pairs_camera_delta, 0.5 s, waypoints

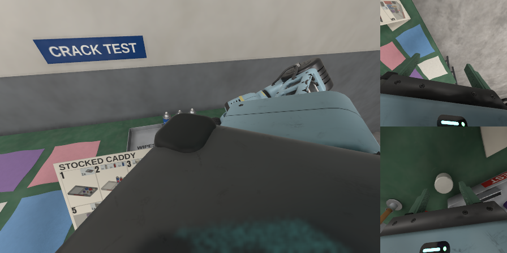R 100 165 697, 0 75 67, -100 -6 6, 73. L -576 201 48, 0 75 66, -46 59 -67, 110. Base. Head -63 41. Camera 646, 0 -75 -66

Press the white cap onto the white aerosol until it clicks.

R: position x=-1 y=+31 z=+28 rotation rx=+0.1 ry=+0.0 rz=+0.1 | L: position x=+0 y=+0 z=+0 | base forward=+0 left=+0 turn_left=+0.0 | head pan=+0.1 tilt=+0.1
